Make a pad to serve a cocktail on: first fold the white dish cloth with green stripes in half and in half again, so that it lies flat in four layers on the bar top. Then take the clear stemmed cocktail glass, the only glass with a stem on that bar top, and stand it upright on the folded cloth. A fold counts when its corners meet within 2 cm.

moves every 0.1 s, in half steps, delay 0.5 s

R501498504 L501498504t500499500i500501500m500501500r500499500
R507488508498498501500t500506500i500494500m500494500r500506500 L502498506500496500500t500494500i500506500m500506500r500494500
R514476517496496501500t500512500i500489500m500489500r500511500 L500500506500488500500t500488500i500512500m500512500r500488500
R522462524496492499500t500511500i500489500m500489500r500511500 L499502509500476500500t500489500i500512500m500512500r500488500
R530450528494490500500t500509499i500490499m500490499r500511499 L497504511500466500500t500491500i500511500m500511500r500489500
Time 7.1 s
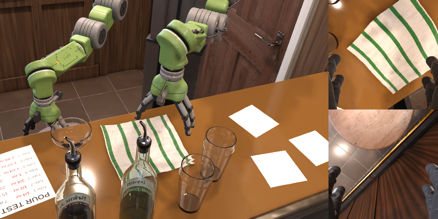C539 R425732484500600500594500467126t518426647i518574647m482574647r482426647e451671557 L518675451500600500406500533126t518574647i518426647m482426647r482574647e543635521

R533442532494488500500t500506500i500489500m500489500r500511500 L496506514500452500500t500494500i500511500m500511500r500489500
R534440535494488500500t500505500i500489500m500489500r500511500e507502510 L496508514500436500500t500495500i500511500m500511500r500489500e497516503
R536438535494488500500t500506500i500488500m500488500r500512500e507502508 L494510514498426501500t500495500i500511500m500511500r500489500e495514506
R536438535493488498500t500507500i500489500m500489500r500511500e509504508 L491512518500422500500t500493500i500511500m500511500r500489500e494514508
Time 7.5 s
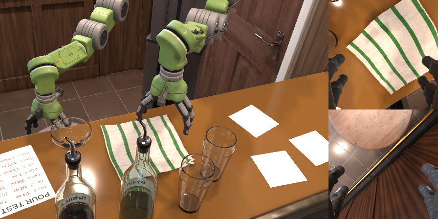C539 R427728486500600498595499470111t518437647i518564647m482564647r482436647e453674561 L517675451500600500403500524110t518563647i518437647m482437647r482563647e543635521

R540442534491486499500t500508500i500489500m500489500r500511500e504506505 L490512520500418500500t500492500i500504500m500504500r500496500e494514508
R545444530492484500500t500508500i500488500m500488500r500512500e506508505 L490512520500416500500t500491500i500505500m500505500r500495500e494516508
R553452528492484500500t500508500i500488500m500488500r500512500 L488516521500416500500t500491500i500504500m500504500r500496500
R560458525489482499500t500509500i500494500m500494500r500505500 L488516521500416500500t500499500i500507500m500507500r500493500
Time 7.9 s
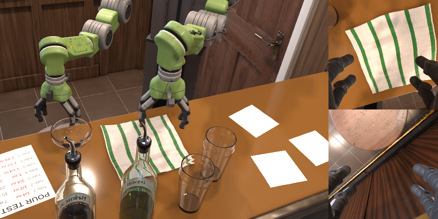C539 R435715492500600492598498478091t518444647i518551647m482551647r482450647e457677568 L516677453500600500402500479090t518556647i518450647m482450647r482550647e542639522

R567466521489482499500t500509500i500495500m500495500r500505500 L488516523500416500500t500487498i500526495m500526495r500474495
R570472516489480499500t500511500i500496500m500496500r500504500 L488516523500418500500t500499500i500501500m500501500r500499500
R572476515489480499500t500504500i500492499m500492499r500508499 L486518523500418500500t500492499i500504499m500504499r500496499
R572476515489480499500t500516496i500474492m500474492r500526492 L486518523500416500500t500503501i500487502m500487502r500513502
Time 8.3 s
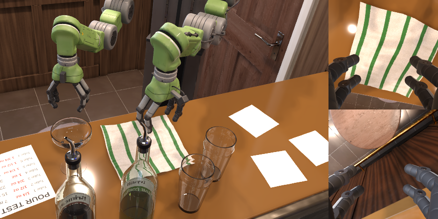C539 R444703498501599485599497489067t518454647i518537647m482537647r482463647e461679573 L513680457500600500433500426072t518545647i518457647m482457647r482543647e541643525

R572476515489480499500t500504500i500500499m500500499r500500499 L486516523500416500500t500502500
R572476515487480498500i500506501m500506501r500494501 L486516523502418499500
R572476515487480498500 L489516518500416500500t500501500
R572476515487480500500 L495518512500416500500
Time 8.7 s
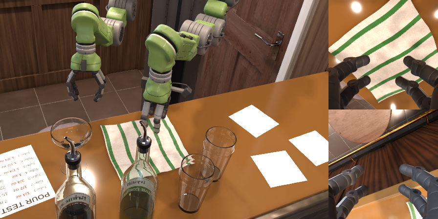C539 R459697502504597477600497504050t518465647i518531647m482531647r482469647e467680579 L510684461500600500489500401056t518539646i518467646m482467646r482533646e540650527

R569476514489480499500t500499500 L500516506501416502500
R567478513489482499500 L501514504501416502500
R559482513489484499500 L501512502500416500500
R547484510491486499500 L501512504500418500500
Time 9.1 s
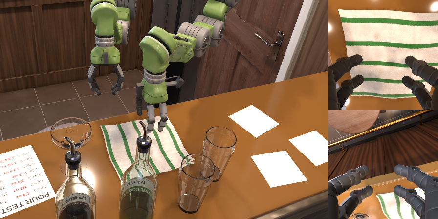C539 R475692504509594468598497519043t518470647i518529646m482529646r482471646e473682584 L507688465500600500550500413066t518541647i518459647m482459647r482541647e538654530

R530488508 L499512504500420500500
R512494505 L499510504500424500500
Re497468530 L501506502500434500500e504474507
Re495468531 L501506504500446500500e506460513
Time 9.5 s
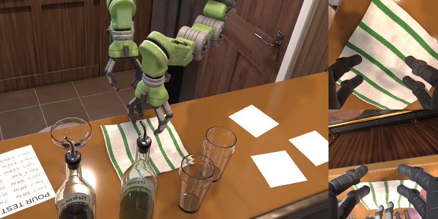C539 R489687506513591462595500532045t518469647i518530646m482530646r482470646e478684586 L507692465500600500591500460066t518541647i518459647m482459647r482541647e538657530

Re497470530 L499504504498460501500
Re497470530 L501502504500474500500
Re497470530 L501500502500486500500
Re497470530 L501498502500494500500
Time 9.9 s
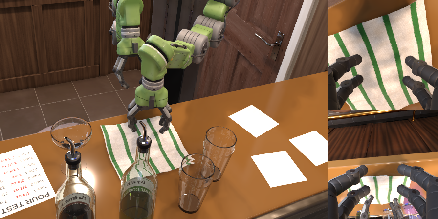C539 R493686507515591461594500535045t518469647i518530646m482530646r482470646e479684586 L507694465500600500599500514066t518541647i518459647m482459647r482541647e539657531

Re497470530
Re497470530
Re497470530
Re497470530
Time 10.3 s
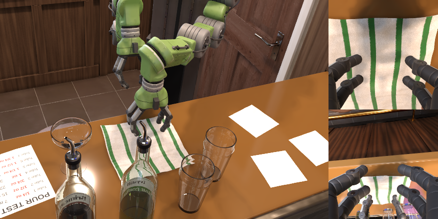C539 R493686507515591461594500535045t518469647i518530646m482530646r482470646e479684586 L507695465500600500594500535066t518541647i518459647m482459647r482541647e539655532

hold
R500498506 L502498506
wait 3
L501500504
L509510501
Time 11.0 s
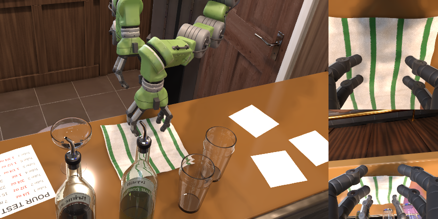C539 R493686507515591461594500535045t518469647i518530646m482530646r482470646e479684586 L507695465500600500593500536066t518541647i518459647m482459647r482541647e539655532

L515520500
L518524498
L518522498
L517522501498498501500
L516520499
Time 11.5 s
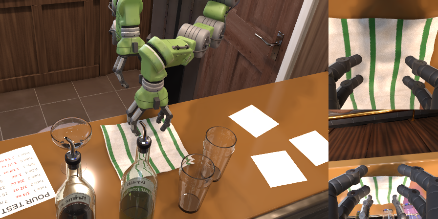C539 R493686507515591461594500535045t518469647i518530646m482530646r482470646e479684586 L508696466500600500593500536066t518541647i518459647m482459647r482541647e540656533

L513520500
L509516501
L507512502
hold
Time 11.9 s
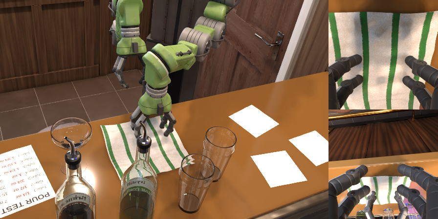C539 R493686507515591461594500535045t518469647i518530646m482530646r482470646e479684586 L511701465500600500593500536066t518541647i518459647m482459647r482541647e542660533

hold
L503512501i500502500
hold
Lm500501500
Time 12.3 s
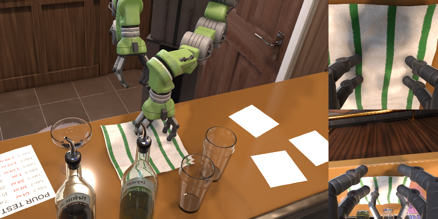C539 R493686508515591461594500535045t518469647i518530646m482530646r482470646e479684586 L513704464500600499593501537067t518541647i518458647m482459647r482540646e543663533

Li500502500r500502501
hold
L504512505t500501500
L508512512m500501499
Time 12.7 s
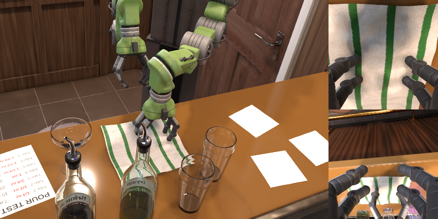C539 R493686508515591461594500535045t518469647i518530646m482530646r482470646e479684586 L513704464500600499593501537066t518541647i518458647m482458647r482540646e543663533

L513512521r500503500
L516510531i500502500
L515510535
L514510531m500499501r500504501
R503500497 L510506524
R510506478500498500500 L506490513502502499500e504482505
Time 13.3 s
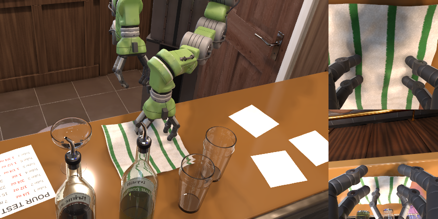C539 R493686507515591461594500535045t518469647i518530646m482530646r482470646e479684586 L515704466500600499593501537066t518541647i518459646m482460646r482539646e544664535

R517510459e507498469 L501472497i500501501e501456496
R521514445e510496463 L499464469i500499500r500499500e495448470
R523518440e510496459 L499472442i500499500r500498500e489454445
R523518438e510494459 L497484423502500499500t500499500
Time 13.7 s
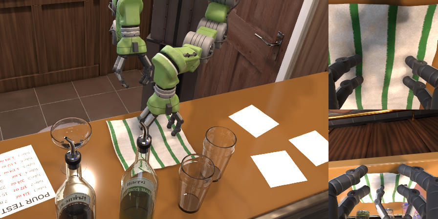C539 R494686507515591461594500535045t518469647i518530646m482530646r482470646e479684586 L517704471500600499593500537066t518541647i518459646m482459647r482542646e546665540

R523514438 L497488417r500498500
R519512448 L498492425
R515508462 L499494442
R509504482 L499494471
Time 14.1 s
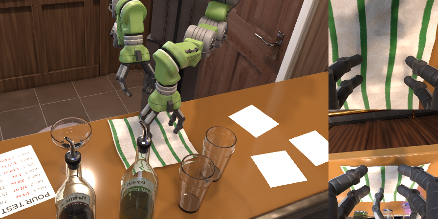C539 R498689496515591461593500536045t518469647i518530646m482530646r482470646e481683578 L517699465500600500593500536066t518542647i518460647m482459647r482543647e545656534

hold
hold
hold
L499500504
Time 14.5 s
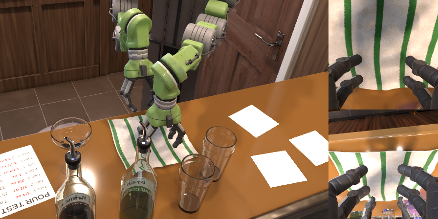C539 R502693484515591462593500536045t518469647i518530646m482530646r482470646e483681571 L517698448501600502593499536065t518541647i518459647m482459647r482541647e542647520

hold
R496500499 L499502503
R496500501 L499502503
hold
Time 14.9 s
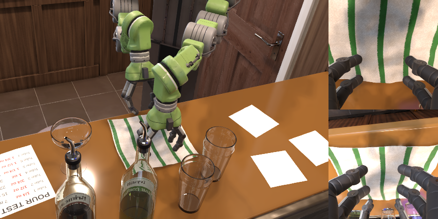C539 R503693484515591461593500536045t518469647i518530646m482530646r482470646e484681570 L517697447500600501593499536065t518541647i518459647m482459647r482541647e542646519

hold
hold
R499498503
L501502504t500495500i500505500m500506500r500495500
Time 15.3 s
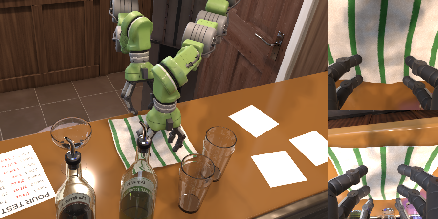C539 R502693483515591461593500536045t518469647i518530646m482530646r482470646e483681570 L516698447500600501593499536065t518541647i518459647m482459647r482541647e542647519

L501510504m500510500r500490500
L503514501t500495500i500505500m500505500r500495500
L503514501t500495500i500505500m500505500r500495500
L503510501t500495500i500505500m500503500r500496500
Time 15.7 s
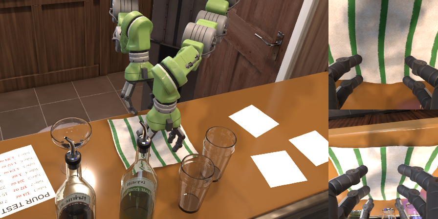C539 R502693483515591461593500536045t518469647i518530646m482530646r482470646e483681570 L516698447500600501593499536065t518541647i518459647m482459647r482541647e542647519

L503512503t500496499i500506499m500507498r500493498
L503510503t500485496i500522494m500524493r500476493
L503510503t500499500i500501500m500501500r500500499
L501506504r500506502
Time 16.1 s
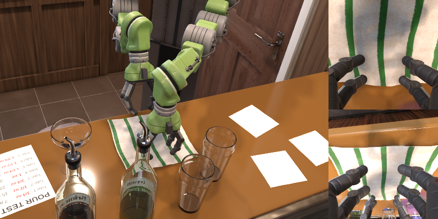C539 R502693483515591461593500536045t518469647i518530646m482530646r482470646e483681570 L517700446500600501593499536054t518535647i518465647m482466647r482534647e542648519

L499506504m500488503r500512503
L499504504
L499504504
Li500497501m500496501
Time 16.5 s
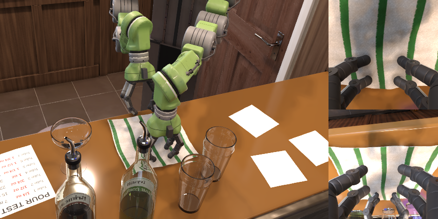C539 R502693483515591461593500536045t518469647i518530646m482530646r482470646e483681570 L517703446500600501593499536029t518524645i518479644m482481643r482519643e542650519

L499504504500500500500t500501500m500495501r500503501
hold
Li500496501m500494501r500504501
hold
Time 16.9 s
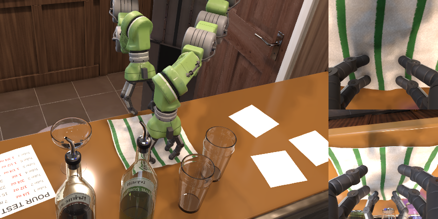C539 R502693483515591461593500536045t518469647i518530646m482530646r482470646e483681570 L517704446500600500593500536043t518530646i518471646m482472646r482529646e543650519

Lt500495500i500504500m500503500r500496500
Lm500504500
Lm500504500r500496500
Lt500495500i500504500m500504500r500496500
Li500504500m500504500r500496500
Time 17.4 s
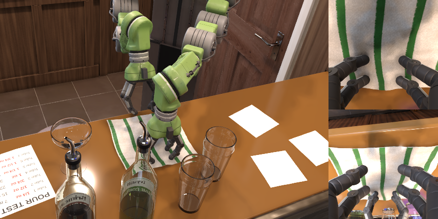C539 R502693483515591461593500536045t518469647i518530646m482530646r482470646e483681570 L517704446500600500593500536044t518531646i518471646m482470646r482529646e543651519

Lt500495500i500504500m500504500r500496500
Lt500495500i500504500m500504500r500496500
Li500504500m500504500r500496500
Lt500496500m500504500r500496500
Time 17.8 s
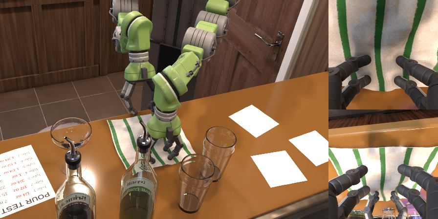C539 R502693483515591461593500536045t518469647i518530646m482530646r482470646e483681570 L517704446500600500593500536035t518526646i518474646m482473646r482525646e543651519

Lt500496501i500504501m500504501r500496501
Lt500496501m500504501r500496501
Lt500495500i500504500m500504500r500496500
Lt500494500i500505500m500505500r500495500
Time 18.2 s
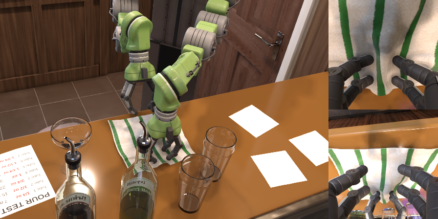C539 R502693483515591461593500536045t518469647i518530646m482530646r482470646e483681570 L517704446500600500593500536025t518520646i518479646m482478646r482521646e543650519

Lt500494500i500505500m500505500r500495500
Lt500495500i500505500m500505500r500495500
Lt500495500i500505500m500505500r500495500
Lt500495500i500505500m500505500r500495500
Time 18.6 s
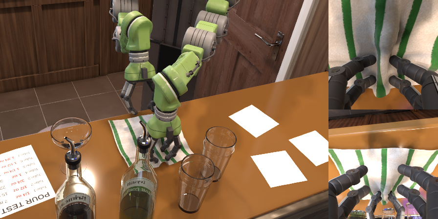C539 R502693483515591461593500536045t518469647i518530646m482530646r482470646e483681570 L517704446500600500593500536017t518515647i518482647m482482647r482516647e543650519

Lt500495500i500505500m500505500r500495500
Lt500495500i500505500m500505500r500495500
Lt500499500i500506500m500505500r500495500
Li500501499m500506499r500494499
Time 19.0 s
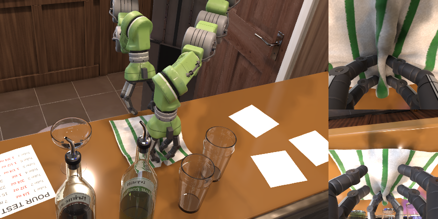C539 R502693483515591461593500536045t518469647i518530646m482530646r482470646e483681570 L517704446500600500593500536004t518508647i518488646m482488646r482510646e543650519

Lm500507499r500493499
Lt500491496i500512495m500512495r500488495
Lt500478488i500531483m500530482r500470482
Lt500468477i500545467m500544465r500456464
Lt500464473i500548461m500548459r500452458
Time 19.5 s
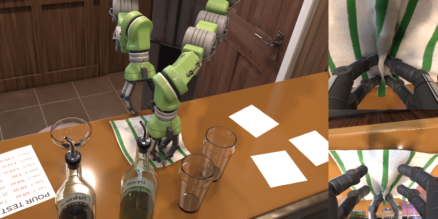C539 R502693483515591461593500536045t518469647i518530646m482530646r482470646e483681570 L517703446500600500593500536001t518506648i518490648m482491648r482507648e543650518

hold
Lt500465474r500453459
hold
hold
R503512497
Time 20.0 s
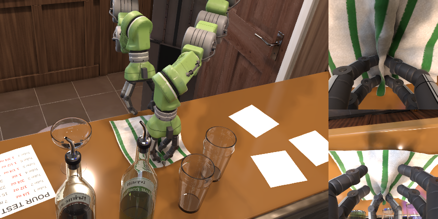C539 R502693483515591461593500536045t518469647i518530646m482530646r482470646e483681570 L517704446500600500593500536000t518505647i518490647m482491647r482506647e542651519

R505522490
R508524487
R509522489499500498500
R507520489
R505516490
R503514495
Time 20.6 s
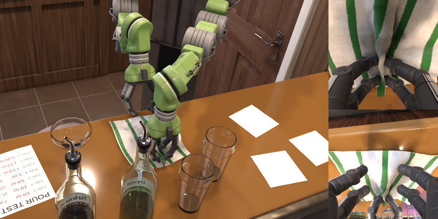C539 R503695482515591461593500536045t518469647i518530646m482530646r482470646e484682570 L517704446500600500593500536000t518505647i518490647m482491647r482506647e543651519

R500512500
R501508502
R501506502
hold
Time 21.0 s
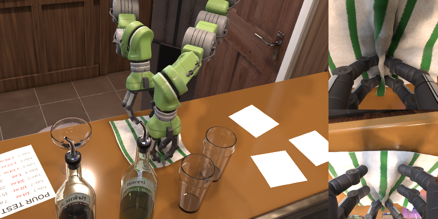C539 R504700479516591461593499536045t518469647i518530646m482530646r482470646e484683569 L517704446500600500593500536000t518505647i518490647m482491647r482506647e542651519

hold
Rt500505500i500496500m500496500r500504500
hold
Ri500496500m500496500r500504500
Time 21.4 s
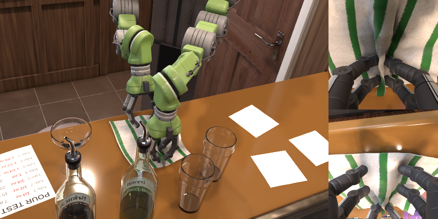C539 R505702479516590461593499536045t518469647i518530646m482530646r482470646e484684569 L517704446500600500593500536000t518505647i518490647m482491647r482506647e542651519

Rt500505500i500496500m500496500r500504500
Rt500505500i500496500m500496500r500504500
Rt500505500i500496501m500496501r500504501
Rt500505500i500496501m500496501r500504501
Rt500506500i500495500m500496500r500504500
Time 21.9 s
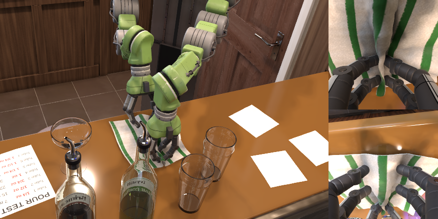C539 R504702479516590460593500536039t518472647i518527646m482527646r482473646e484684569 L517704446500600500593500536000t518505647i518490647m482491647r482506647e543651519

Rt500505500i500495500m500494500r500506500
Rt500506500i500494500m500494500r500506500
Rt500506500i500495500m500495500r500505500
Rt500506500i500494500m500494500r500506500
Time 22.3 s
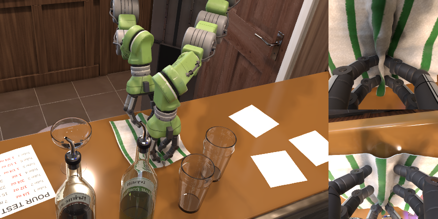C539 R505702479516591461593499536030t518477647i518523647m482523647r482477647e484684569 L517704446500600500593500536000t518505647i518490647m482491647r482506647e543651519

Rt500506500i500494500m500494500r500506500
Rt500506500i500494500m500494500r500506500
Rt500506500i500494500m500494500r500506500
Rt500506500i500493500m500494500r500506500
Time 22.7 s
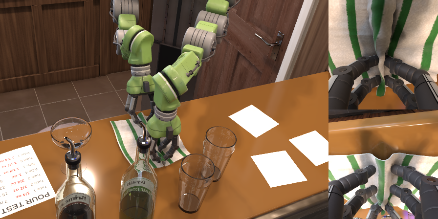C539 R505702479516591461593499536019t518484647i518519647m482516647r482484647e484684569 L517704446500600500593500536000t518505647i518490647m482491647r482506647e543651519

Rt500506499i500493499m500494499r500506499
Rt500506499i500493499m500494499r500506499
Rt500506499i500493499m500493499r500507499
hold
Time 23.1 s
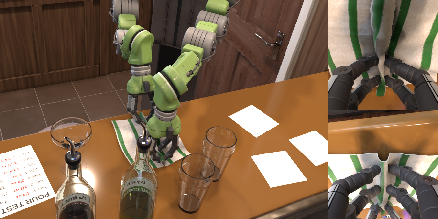C539 R505702479516591461593499536007t518491647i518514647m482510647r482490647e484684569 L517704446500600500593500536000t518505647i518490647m482491647r482506647e542651519

Rt500508496i500489495m500488494r500512494
Rt500522487i500468482m500468480r500532480
Rt500533477i500454466m500454463r500546463
Rt500536473i500450460m500450457r500550457
hold
